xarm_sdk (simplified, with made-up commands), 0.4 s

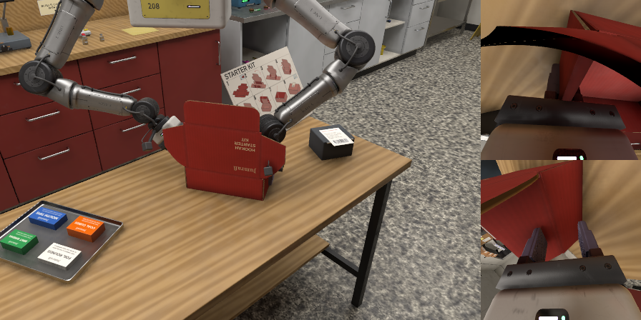R 252 37 94, 12 70 -71, -12 -69 -71, 55. L 298 303 30, 0 0 -100, -17 -98 0, 9. Base. Camera 1319 316 740, -84 -8 -53, -10 100 0
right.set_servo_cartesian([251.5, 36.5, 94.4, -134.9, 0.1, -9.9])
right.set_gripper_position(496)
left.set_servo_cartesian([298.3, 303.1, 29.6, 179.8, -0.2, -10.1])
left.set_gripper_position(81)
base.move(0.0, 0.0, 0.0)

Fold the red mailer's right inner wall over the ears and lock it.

right.set_servo_cartesian([253.9, 49.7, 84.4, -136.9, 0.0, -9.8])
right.set_gripper_position(470)
left.set_servo_cartesian([298.1, 302.4, 28.6, 179.6, 0.0, -10.0])
left.set_gripper_position(3)
